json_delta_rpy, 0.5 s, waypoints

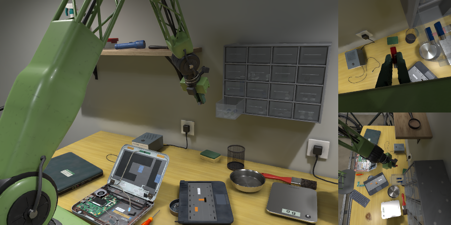R 902 50 357, 56 2 -83, 2 -100 -1, 13. Base. Camera -112 -528 667, 76 58 -29, 59 -81 -4

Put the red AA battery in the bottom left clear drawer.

{"arm": {"position": {"x": -1.4, "y": -92.4, "z": 54.1}, "rotation": {"roll": -0.5, "pitch": 1.2, "yaw": 3.6}, "grip": 0.07}, "base": {"forward": 0.0, "left": -0.1, "turn_left": 0.0}}
